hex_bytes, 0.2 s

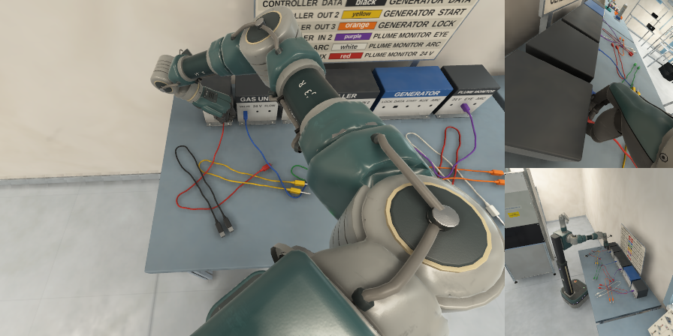R -94 583 523, 6 99 12, 99 -5 -11, 7, tips 13 35 124, 25 57 126, 7 56 126, -10 43 56, -22 42 51. Base. Head -37 60. Camera 1440, 0 87 49, 100 0 0

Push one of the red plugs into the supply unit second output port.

7FE8007F3800800800FFF7F37B782580E83E8137FE8348148027F081B7FB7F380D800800800800800
